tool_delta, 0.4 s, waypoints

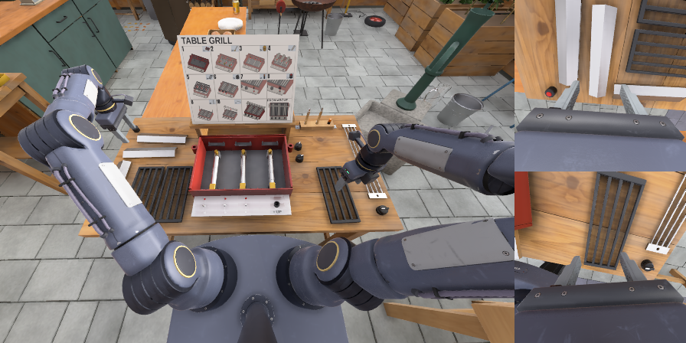R 308 542 289, 0 100 0, 94 0 34, 68. L -521 540 520, 0 100 0, 3 0 -100, 71. Base. Camera 1504, 0 85 53, 100 0 0

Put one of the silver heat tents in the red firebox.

R492518498500500533500 B500500500
